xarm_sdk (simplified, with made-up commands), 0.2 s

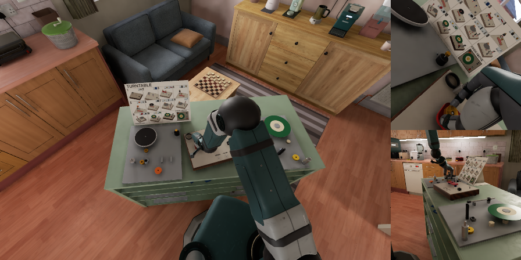R 368 429 87, 3 -1 -100, 57 82 0, 8, tips 18 31 124, 15 63 125, 7 44 63. Base. Head 32 58. Camera -1 210 942, 45 28 -85, 53 -85 0
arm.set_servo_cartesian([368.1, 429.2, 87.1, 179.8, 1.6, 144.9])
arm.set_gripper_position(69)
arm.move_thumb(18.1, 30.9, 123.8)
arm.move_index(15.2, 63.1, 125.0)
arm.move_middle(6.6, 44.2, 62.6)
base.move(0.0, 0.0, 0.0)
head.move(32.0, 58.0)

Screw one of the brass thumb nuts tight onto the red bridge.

arm.set_servo_cartesian([370.1, 427.4, 87.9, 179.7, -3.1, 137.9])
arm.set_gripper_position(0)
arm.move_thumb(22.1, 54.9, 114.8)
arm.move_index(19.2, 41.1, 116.0)
arm.move_middle(6.6, 44.5, 62.4)
base.move(-0.1, 0.0, 0.0)
head.move(32.2, 58.0)
